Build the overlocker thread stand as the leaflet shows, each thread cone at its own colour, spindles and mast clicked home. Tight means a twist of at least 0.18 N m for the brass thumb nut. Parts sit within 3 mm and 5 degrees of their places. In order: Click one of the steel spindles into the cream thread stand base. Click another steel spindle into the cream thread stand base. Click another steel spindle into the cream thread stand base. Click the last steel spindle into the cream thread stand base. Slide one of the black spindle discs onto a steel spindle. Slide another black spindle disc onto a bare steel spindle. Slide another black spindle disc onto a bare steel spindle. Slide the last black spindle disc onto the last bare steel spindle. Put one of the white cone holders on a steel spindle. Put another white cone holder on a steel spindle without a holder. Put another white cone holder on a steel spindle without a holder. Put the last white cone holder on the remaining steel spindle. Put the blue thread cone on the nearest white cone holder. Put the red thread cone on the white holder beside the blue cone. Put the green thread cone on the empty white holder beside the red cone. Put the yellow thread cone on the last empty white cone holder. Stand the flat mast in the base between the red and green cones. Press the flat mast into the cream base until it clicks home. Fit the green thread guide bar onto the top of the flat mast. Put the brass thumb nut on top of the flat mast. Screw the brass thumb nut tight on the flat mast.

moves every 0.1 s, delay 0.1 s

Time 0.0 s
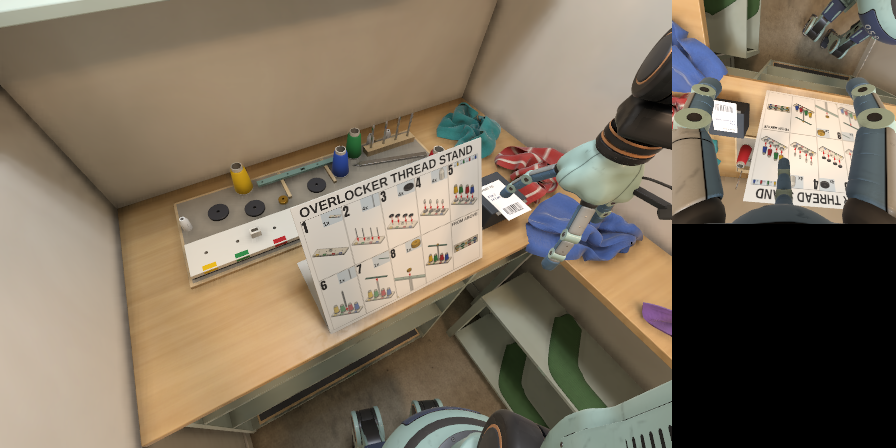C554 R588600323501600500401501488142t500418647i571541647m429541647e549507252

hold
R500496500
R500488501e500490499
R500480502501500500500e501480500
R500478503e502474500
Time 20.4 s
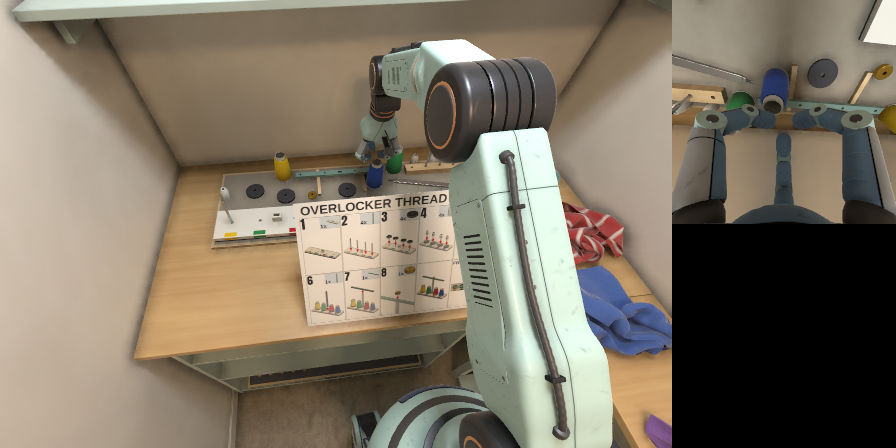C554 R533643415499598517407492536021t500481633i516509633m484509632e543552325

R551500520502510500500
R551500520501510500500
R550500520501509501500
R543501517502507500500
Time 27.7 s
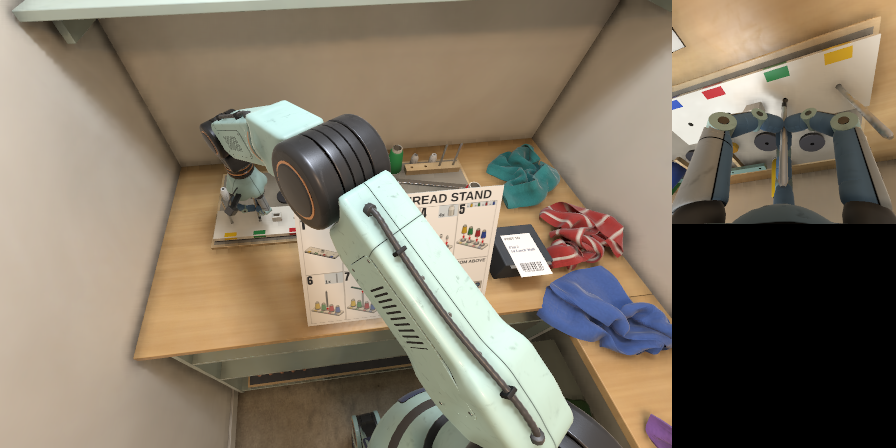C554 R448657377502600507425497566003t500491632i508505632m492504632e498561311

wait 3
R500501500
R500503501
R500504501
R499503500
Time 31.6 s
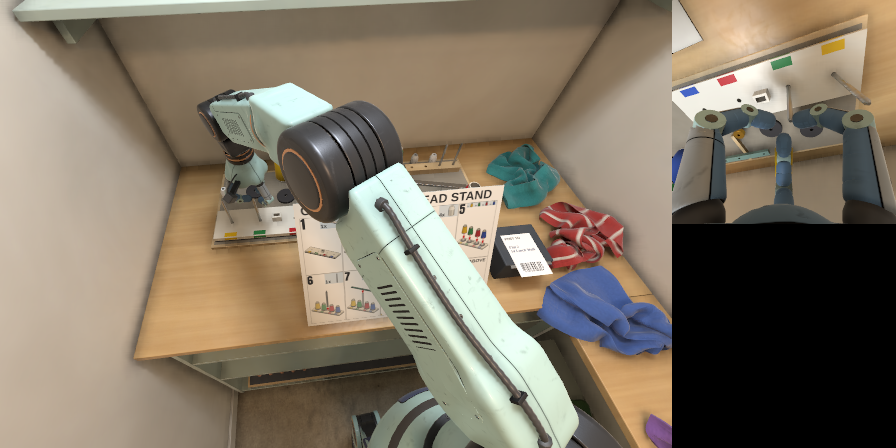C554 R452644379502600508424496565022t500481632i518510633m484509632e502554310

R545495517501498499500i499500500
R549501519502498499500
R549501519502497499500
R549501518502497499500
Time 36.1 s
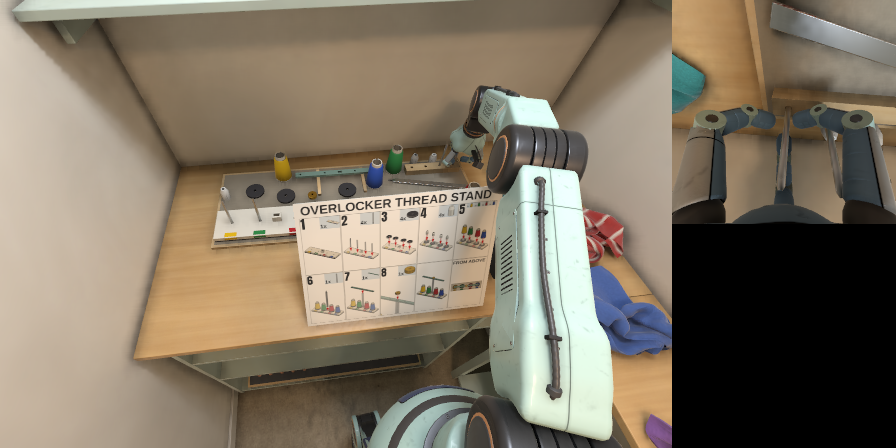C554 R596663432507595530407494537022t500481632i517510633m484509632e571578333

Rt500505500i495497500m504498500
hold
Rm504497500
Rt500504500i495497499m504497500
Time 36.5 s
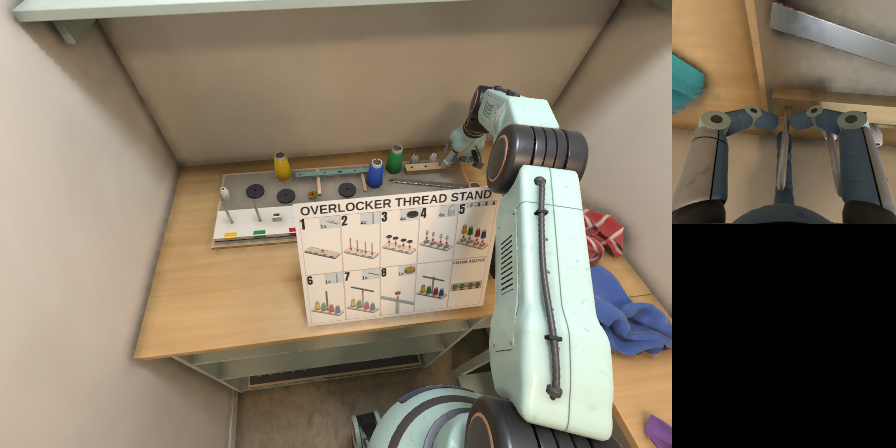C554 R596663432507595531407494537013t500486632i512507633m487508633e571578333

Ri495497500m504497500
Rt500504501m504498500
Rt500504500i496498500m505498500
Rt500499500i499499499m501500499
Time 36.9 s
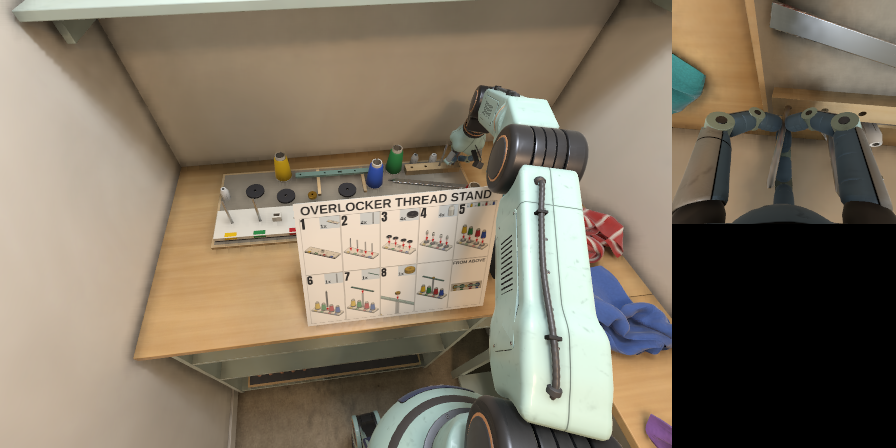C554 R596663432507595531407494537005t500489633i509505634m490505633e571578333

R500501500t500502498i495497496m504498496
Rt500504496i492495493m507496493
Rt500505496m508496494
Ri492496494
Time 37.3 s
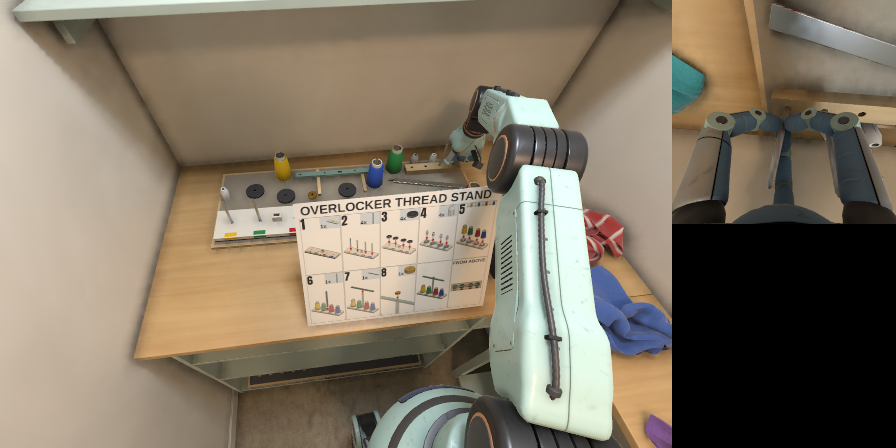C554 R596663432506595530407494537004t500489632i509505632m491505632e571578333

hold
Rt500505497i491495494m508496495
Ri490495493
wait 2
R500494500
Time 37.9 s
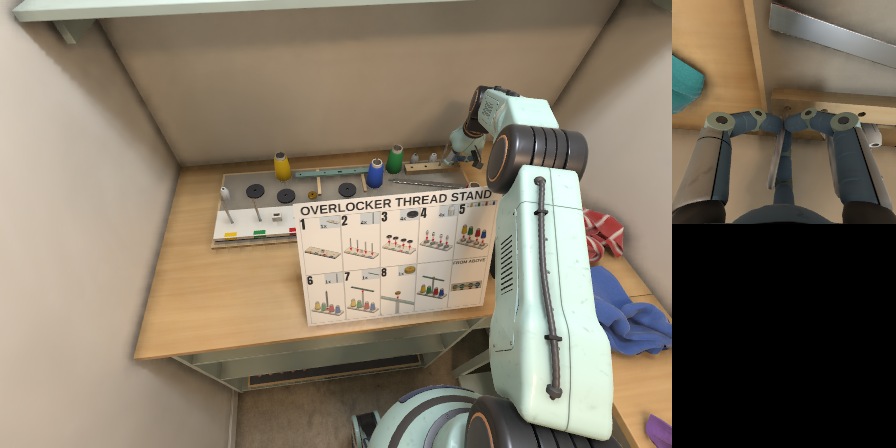C554 R596663432506595530407494537004t500490632i509505632m492505632e571578333

R500487500
R498478497
R495471492
R487470479
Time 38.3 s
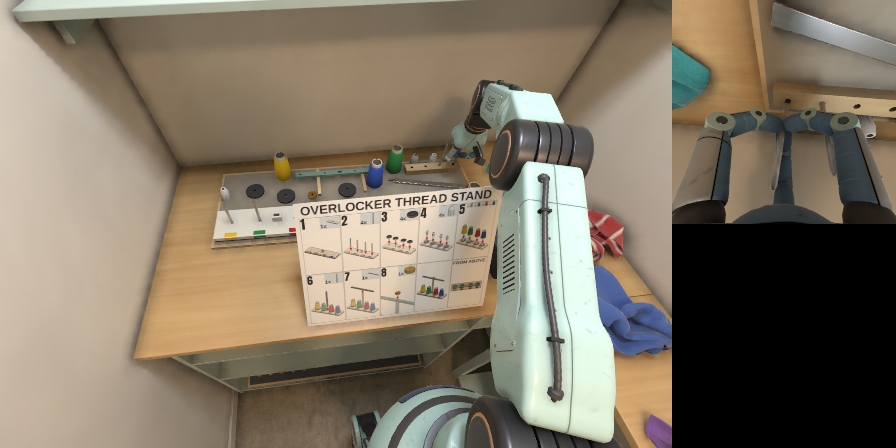C554 R595656431507595531407494537002t500490632i507504632m492505632e570570331

R477476467t500503498i495497496m504497497
R466482464499499500500i494497496
R459490469498498499500t500504497i493496495m505496496
R453496475497495499500t500505497i493496494m507496495
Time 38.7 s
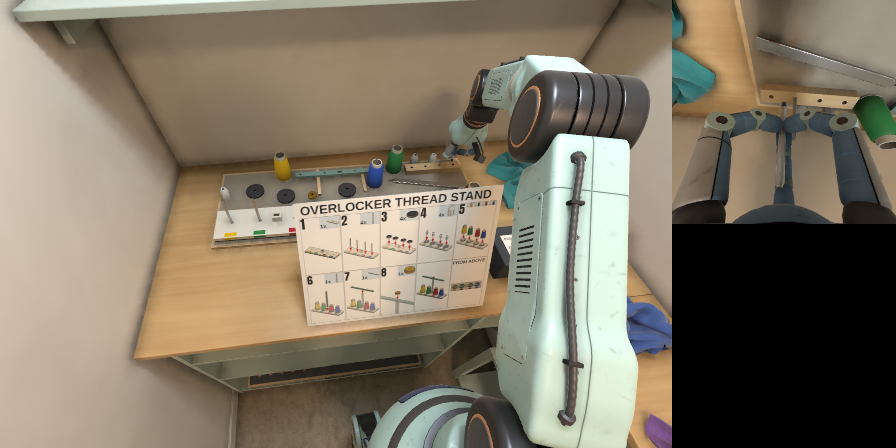C554 R583647418507595531407495536003t500489632i507504632m492504632e562548322

R451498479497493500500i492495494
R450499481496491500500t500504497i494496494m506497496
R450499483495489500500t500505497i493496494m506496496
R450501483495488500500t500504498i494496495
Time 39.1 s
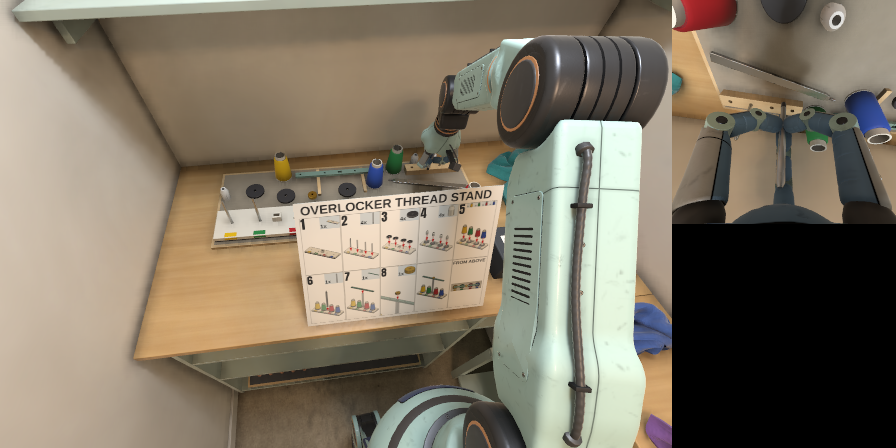C554 R562646409504596527403497526003t500490631i507504632m492504632e552541318

R449501482495487500500t500503498i495497496m504497497
R450503482495487500500
R450504482495488500500
R450506480495488500500
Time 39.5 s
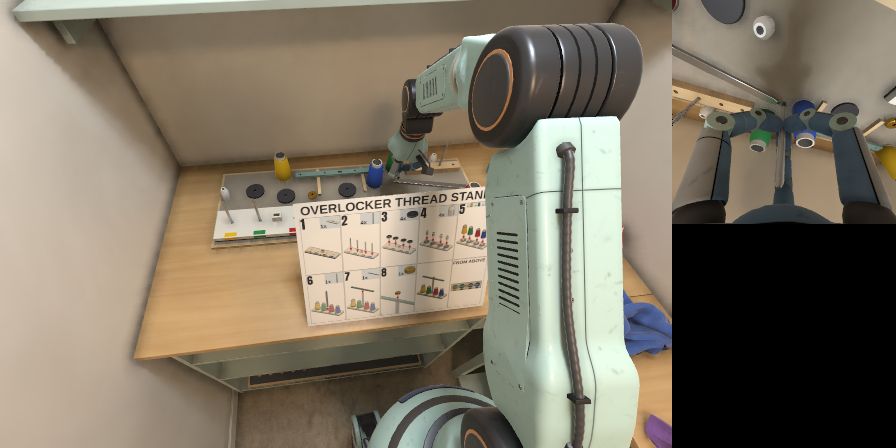C554 R539647401500598521400499507003t500489632i507504632m492504632e543539315

R451507480495487500500
R451509479495488500500
R452510479496489500500
R453510479496490500500
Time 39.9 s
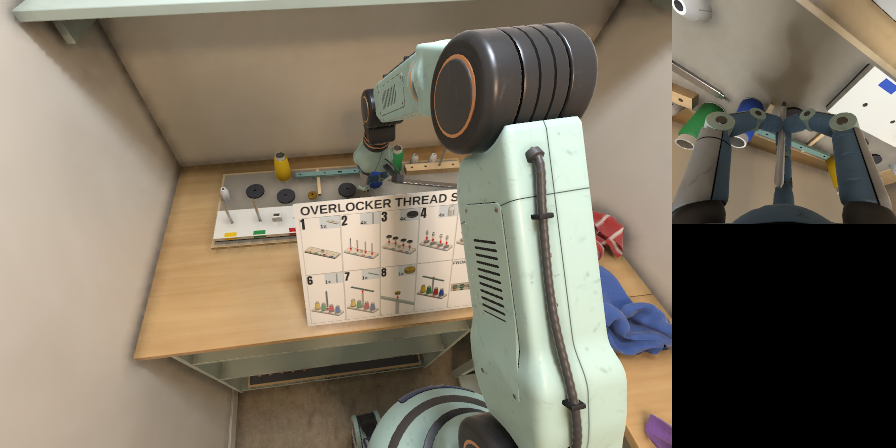C554 R517651392498599513401500489003t500489632i507504632m492504632e533540314

R455510480497491501500
R460509483498494501500
R467507485
R474505488499499500500
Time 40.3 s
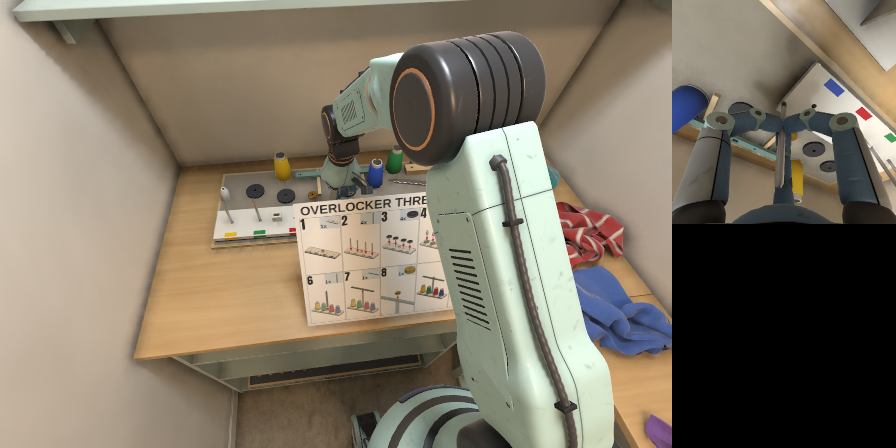C554 R498655383497600509403499478003t500489632i507504632m492504632e524541313

R482503492
R490502496
R496501498
hold
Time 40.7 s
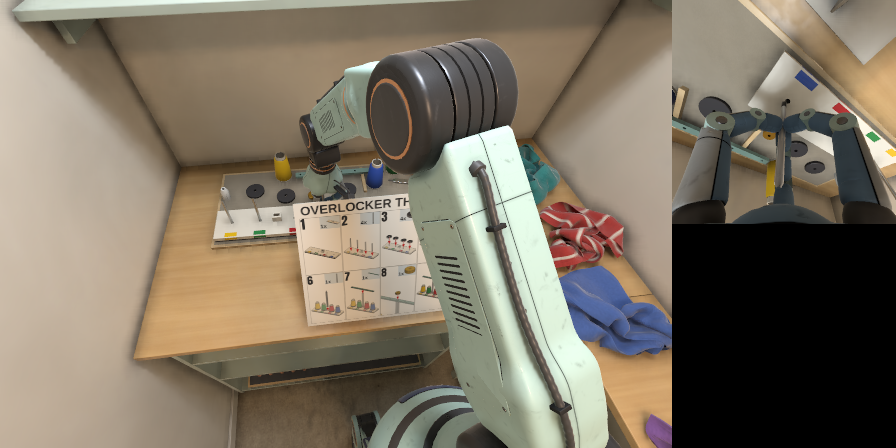C554 R491656380497600509403499477003t500489632i507504632m492504632e522542312

hold
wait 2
Ri495496496m504497498
hold
hold
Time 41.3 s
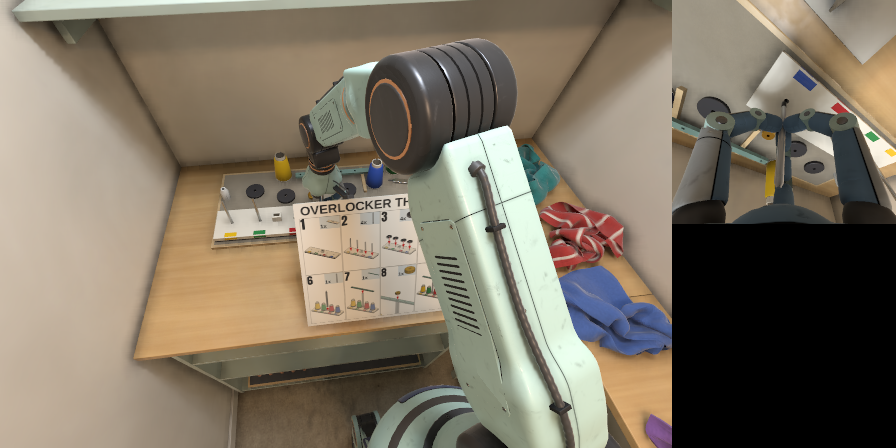C554 R491656380497600509403499477003t500489632i507504632m492504632e522542312

R499501500
R498503500
R497504500
R498503500
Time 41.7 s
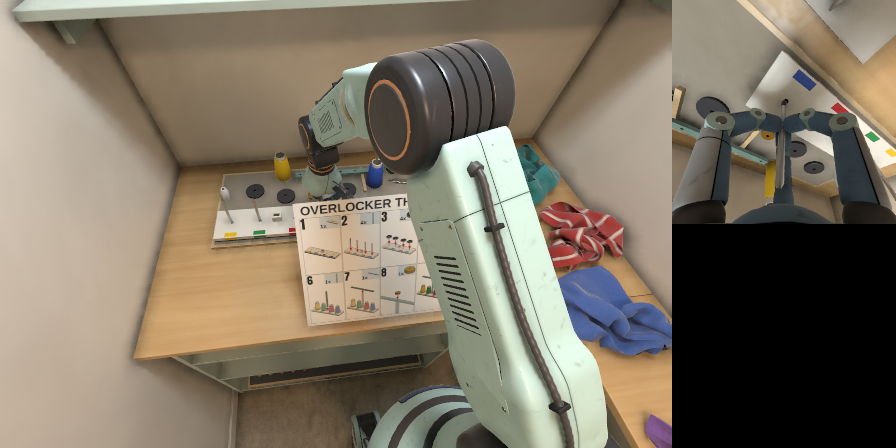C554 R491657380497600509403499477003t500489632i507504632m492504632e521543313

R499503500
R500503500
R500502500
R500502500
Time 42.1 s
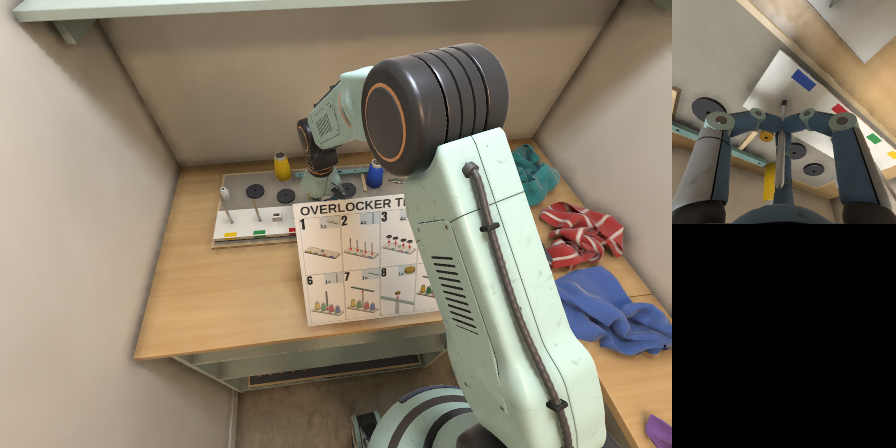C554 R490659380497600509403499477003t500489632i507504632m492504632e521543313

R500504500
R500505500
R500506500
R500508500t500505497i494496495m505496496
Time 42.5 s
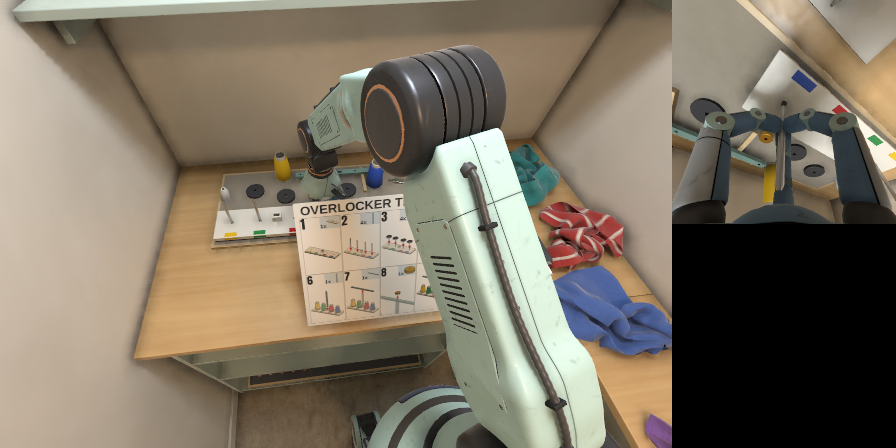C554 R490660381497600509403499477003t500489631i507504632m491504632e520544314

Ri493495494m506496495
Ri493495495m507495495
hold
hold
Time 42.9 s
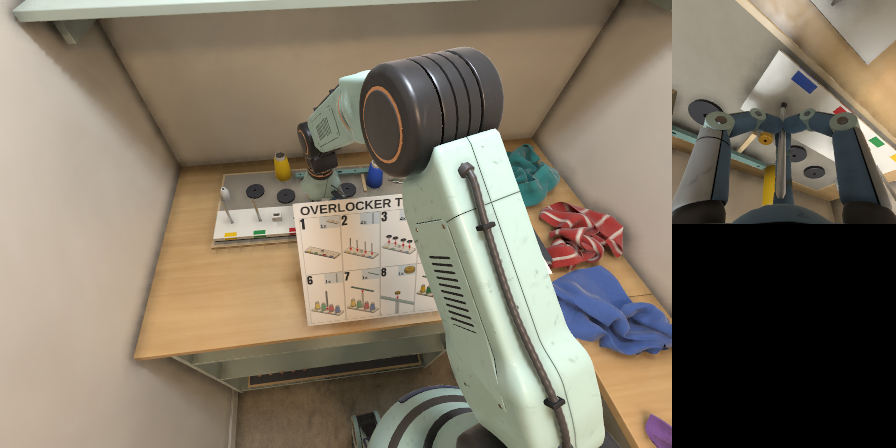C554 R490660381497600509403499477003t500490630i507504631m491504632e520544314

R500502500
R500500500
R500497501
R500494501
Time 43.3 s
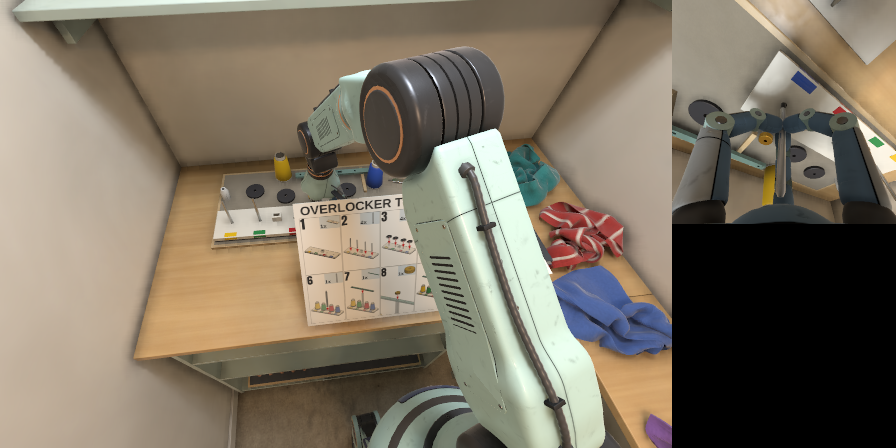C554 R490660380497600509403499477003t500489631i507503632m491504632e520544313

R500495500t500504498i496497497m504498498
R500497500
R500499500
hold
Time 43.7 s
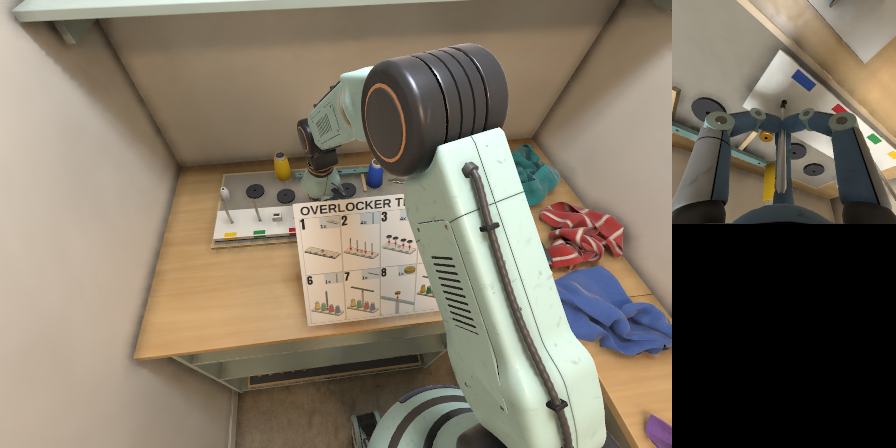C554 R490658381497600509403499477003t500489631i507503632m491504632e521543313

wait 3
R500501499
R499502498
R499503498
R500503499
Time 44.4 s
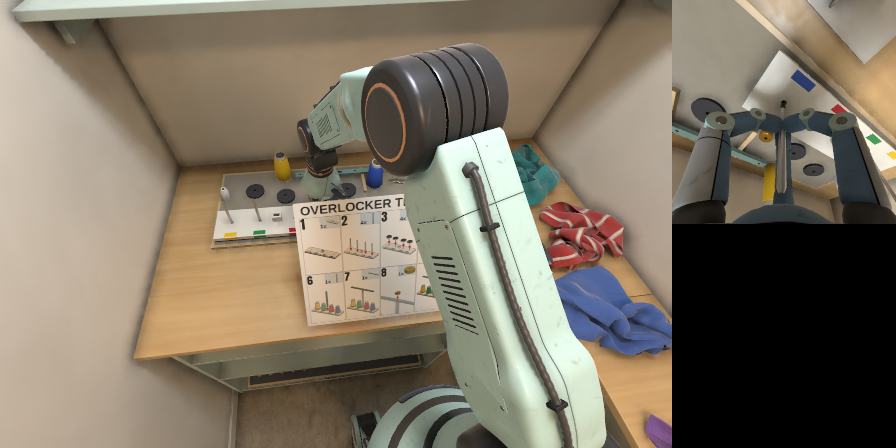C554 R490659380497600509403499477003t500489631i507503632m491504632e520543313

R500502500
R500503500
R500504500
R500504500
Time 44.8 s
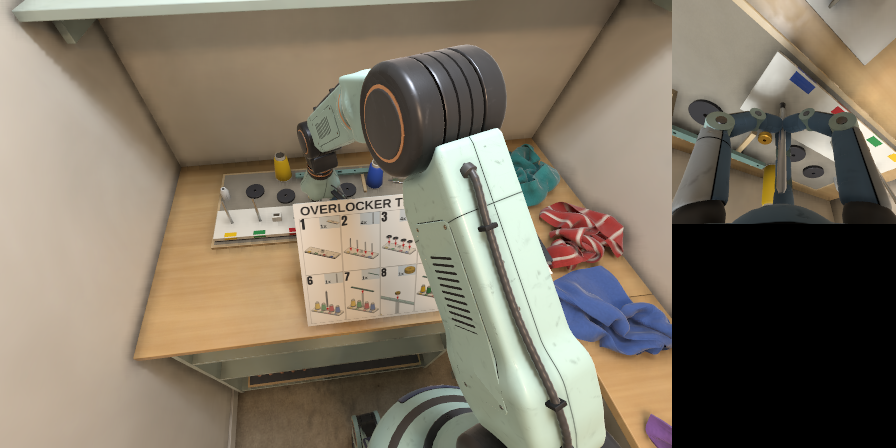C554 R490660380497600509403499477003t500489631i507503632m491504632e520544313

R500505500m505497497
R500505500
R500504500
hold
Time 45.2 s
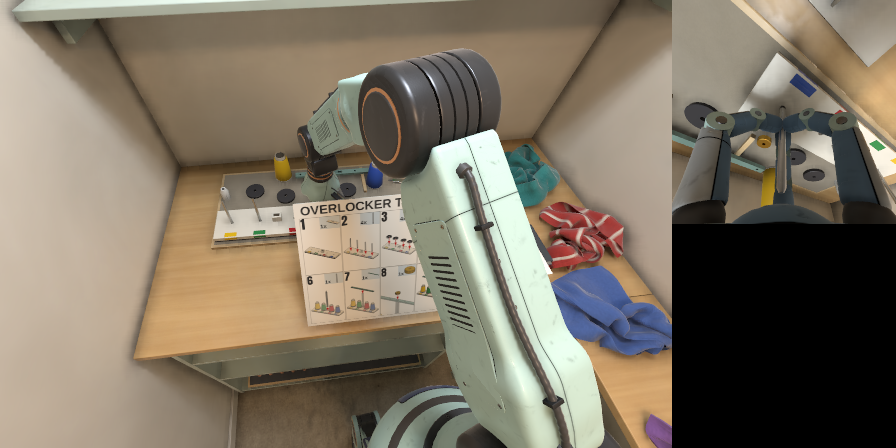C554 R490662380497600509403499477003t500489631i507503632m491504632e520545314

R500500500
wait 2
R500502500
R500505500
R500506500i495498497m505496496
R500507500t500505497i495497496m506496495
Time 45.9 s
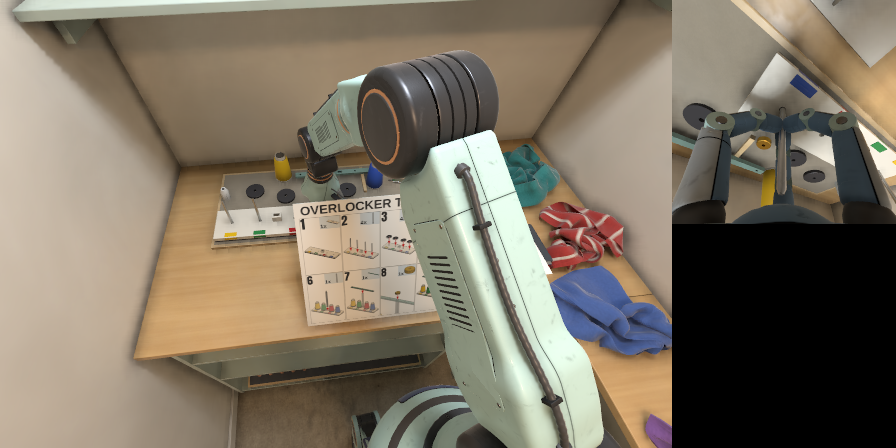C554 R490663380497600509403499477003t500489631i507503632m491504632e520545314

R500507500i494497496m507496495
R500507500
R499507500
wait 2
R499505500t500503499i497498499m504498498
